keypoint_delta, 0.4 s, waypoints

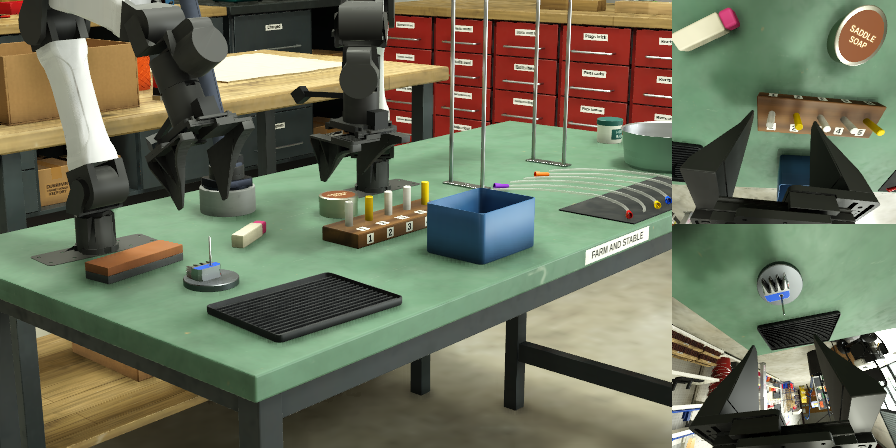R -194 362 1529, 35 86 -36, 73 -1 68, 74. L 5 382 1780, -2 100 4, 77 -1 64, 75. Camera 490, 0 26 97, 100 1 0

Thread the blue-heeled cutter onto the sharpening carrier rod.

done
